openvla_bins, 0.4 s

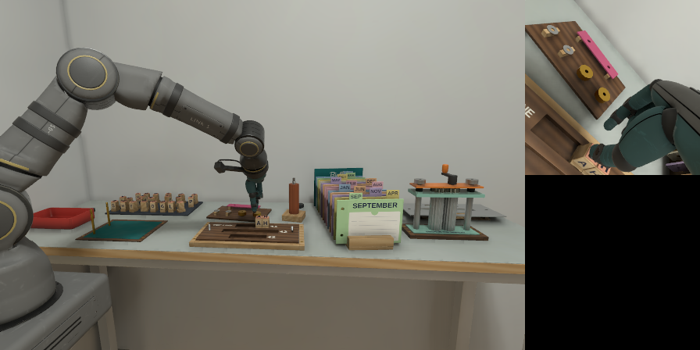R -19 85 764, 3 98 19, 14 -19 97, 10, tips 13 23 105, 13 56 106, 6 35 61. Base. Camera 292, -2 -98 -18

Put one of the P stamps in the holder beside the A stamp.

77 115 175 128 111 126 34 128 128 128 128 128 128 127 129 129 128 128 128
